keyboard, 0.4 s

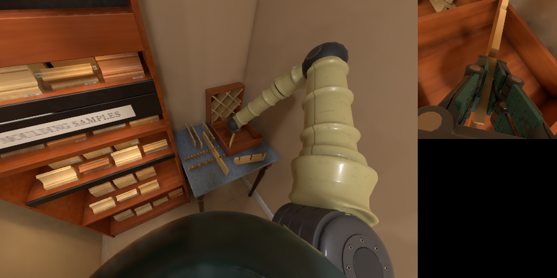R 207 720 804, 24 71 66, 94 0 -34, 10. Base. Head -25 46. Camera 1689, 0 72 69, 100 0 0

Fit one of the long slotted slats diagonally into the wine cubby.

> f40 x9
